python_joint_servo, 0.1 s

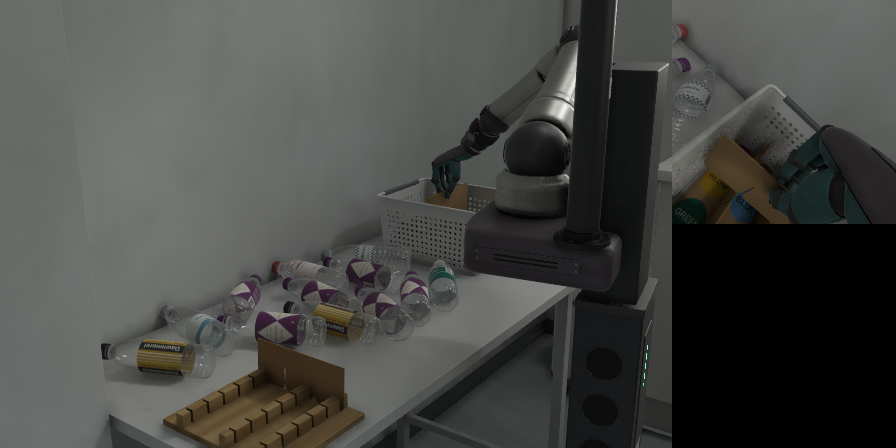R joints 91 62 44 80 -2 30 -69, 416 -473 926, 5 0 -100, 100 -3 5, 0, tips 16 39 124, 21 52 126, 4 51 125, -12 48 122, -28 49 110. Torso joints 736. Base. Camera -303 1418 1453, 46 -84 -29, -88 -48 -2
arm.servo_j([1.593, 1.079, 0.776, 1.401, -0.028, 0.532, -1.203])
arm.gripper.move(0.000)
arm.move_thumb(0.016, 0.039, 0.124)
arm.move_index(0.021, 0.052, 0.126)
arm.move_middle(0.004, 0.051, 0.125)
arm.move_ring(-0.012, 0.048, 0.122)
arm.move_little(-0.028, 0.049, 0.110)
torso.move(0.736)
base.move(0.000, 0.000, 0.000)

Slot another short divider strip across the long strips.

arm.servo_j([1.597, 1.118, 0.773, 1.408, -0.033, 0.490, -1.222])
arm.move_thumb(0.016, 0.050, 0.120)
arm.move_index(0.021, 0.045, 0.123)
arm.move_middle(0.004, 0.049, 0.124)
arm.move_ring(-0.013, 0.047, 0.122)
arm.move_little(-0.028, 0.050, 0.110)
